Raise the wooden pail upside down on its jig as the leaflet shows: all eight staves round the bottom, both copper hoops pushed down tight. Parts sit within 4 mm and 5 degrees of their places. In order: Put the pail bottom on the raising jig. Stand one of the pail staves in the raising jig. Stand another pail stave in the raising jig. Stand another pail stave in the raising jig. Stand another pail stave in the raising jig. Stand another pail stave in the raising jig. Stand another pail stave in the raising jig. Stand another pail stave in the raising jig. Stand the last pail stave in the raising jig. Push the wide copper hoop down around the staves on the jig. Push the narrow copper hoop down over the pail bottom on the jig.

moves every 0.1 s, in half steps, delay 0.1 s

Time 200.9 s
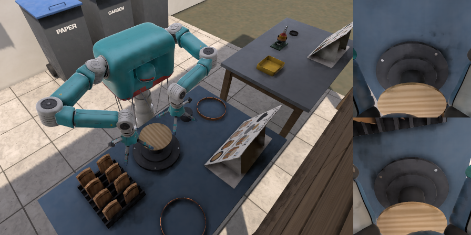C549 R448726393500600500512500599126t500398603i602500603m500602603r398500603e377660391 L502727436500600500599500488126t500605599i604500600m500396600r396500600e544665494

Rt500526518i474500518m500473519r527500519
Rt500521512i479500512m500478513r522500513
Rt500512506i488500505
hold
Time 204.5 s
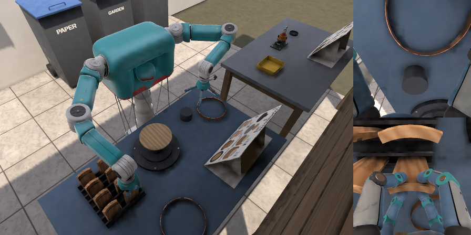C549 R453727342495600506600505500020t500483622i517500621m500517621r484500621e404666388 L541734493500600500598500478126t500605599i604500600m500396600r396500600e579662553

Rt500513494i482500491m500482491r518500491
Rt500519488i472500482m500472481r527500482
Rt500519488i472500481r526500481
Rr526500481
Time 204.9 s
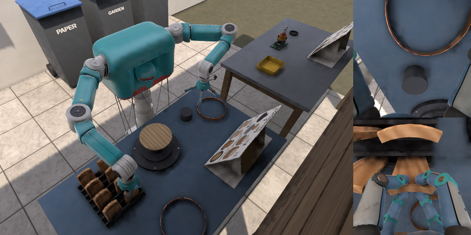C549 R453727342495600506600505501014t500486621i516500621m500513621r486500621e404666388 L541734493500600500598500478126t500605599i604500600m500396600r396500600e579662553

R498494501i472500480
R498490501
R499478502
R499464502500498500500
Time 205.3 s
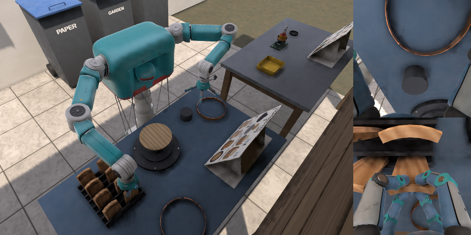C549 R453725342495600506600505501014t500486621i515500621m500513621r486500621e404665388 L541734493500600500598500478126t500605599i604500600m500396600r396500600e579662553

R504444507500486500500
R512434516500468500500
R526452527499440496500
R538482537502416494500e499490502
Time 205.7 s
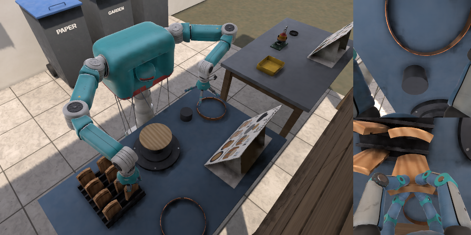C549 R456714345495600504597504525014t500486621i515500621m500513621r486500621e403660388 L541734493500600500598500478126t500605599i604500600m500396600r396500600e579662553

R543498540502404494500e504498501
R545498543502400494500e508498500
R543498542502402494500e508502500
R543498542501402496500e512504501
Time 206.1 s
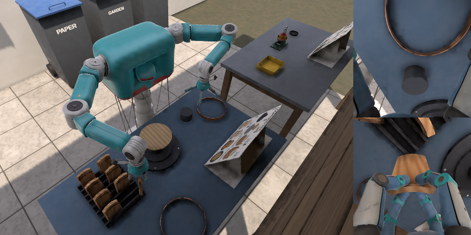C549 R466714353497600501555501583014t500486621i515500621m500513621r486500621e404660388 L541734493500600500598500478126t500605599i604500600m500396600r396500600e579662553

R543500542499402496500e512502501
R543498542497402497500e512502501
R543498540497402497500e520502501
R543498542498402499500e524502502
